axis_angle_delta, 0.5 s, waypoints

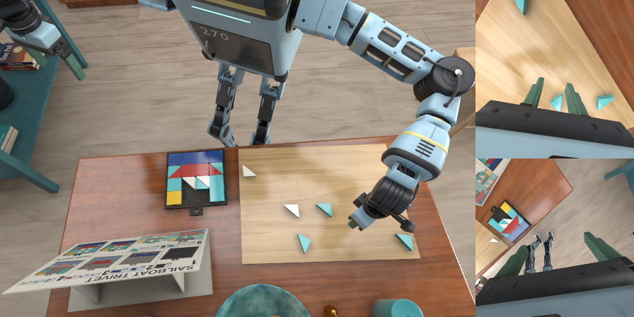R 461 -294 408, 0 0 -100, 0 -100 0, 110. L 410 547 80, -1 0 -100, 88 -48 -1, 42. Camera 748 328 918, -40 -20 -89, -41 91 -2

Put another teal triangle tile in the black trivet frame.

right position: 0.0 0.0 0.0; rotation: -0.55 0.32 -0.77 0.1
left position: -2.1 15.9 -1.6; rotation: -0.02 0.11 -0.99 2.6
